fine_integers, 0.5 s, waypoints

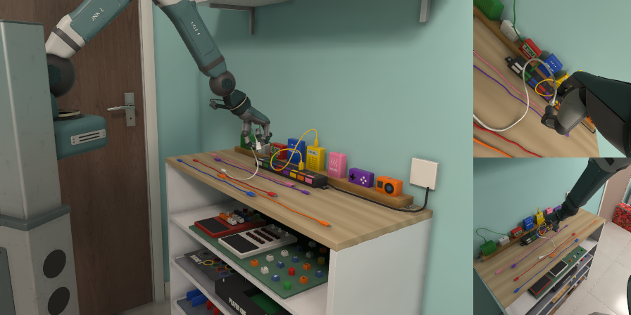R 481 -380 103, -2 -12 -99, 81 -58 5, 5, tips 18 32 107, 18 59 108, 6 45 63. Base. Camera -671 -816 376, 89 39 -24, 41 -91 1
48103,-37986,10280,27098,13908,-1083,472,1825,3224,10697,1821,5897,10777,630,4496,6296,0,0,0

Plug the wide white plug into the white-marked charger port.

55733,-31225,8418,26827,14970,84,0,1878,3929,10384,1964,5120,10372,629,4523,6354,5,0,-2
